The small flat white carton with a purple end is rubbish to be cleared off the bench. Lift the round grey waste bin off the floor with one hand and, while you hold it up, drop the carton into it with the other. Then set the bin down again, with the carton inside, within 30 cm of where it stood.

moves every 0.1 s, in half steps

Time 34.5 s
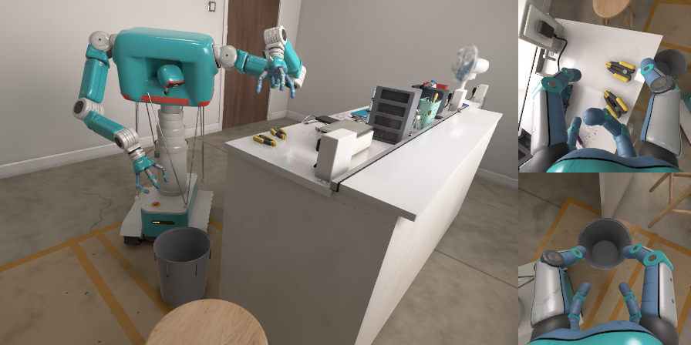C525 R414656530554582485424540448069t500458623i541500623m500541623r459500623e329603583 L524554538509583445405491471119t500568623i550500623m500436623r517500579e547551621

L595498543501486499500e507512551
L593500544502486496500e503518544
L593504544502486496500
L592510543502486496500
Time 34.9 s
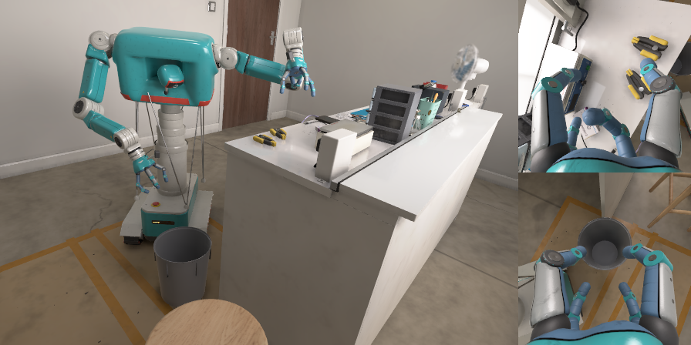C525 R414656530554582484424540448069t500458623i541500623m500541623r459500623e329603583 L545554547516583447408493461119t500568623i550500623m500436623r517500579e547554632

L592514543502488496500
L592514543502488496500
L593518544502486496500
L592520543502486496500e496518525
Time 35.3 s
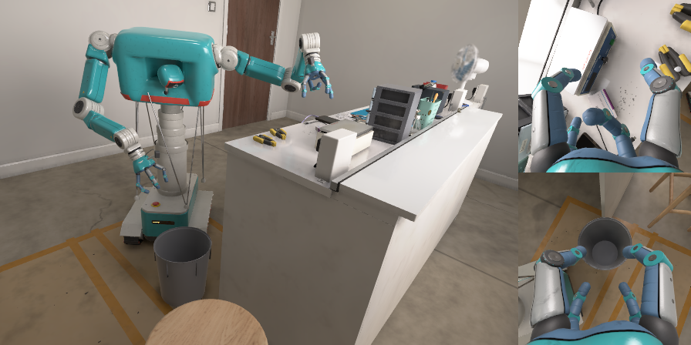C525 R414656530554582485425540448069t500458623i541500623m500541623r459500623e329603583 L566557556523583450412496452119t500568623i550500623m500436623r517500579e547558640

L590524544502488496500e495518521
L589526543500488494500
L589528543500488494500
L586530543502488496500
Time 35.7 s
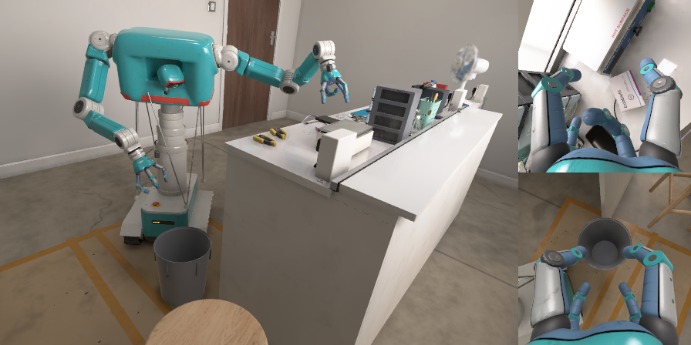C525 R414656530554582484424540448069t500458623i541500623m500541623r459500623e329603583 L586562566531582452417498444119t500568623i550500623m500436623r517500579e546561645

L572528537500490497500
L553522527500492497500
L531512515
L510504505
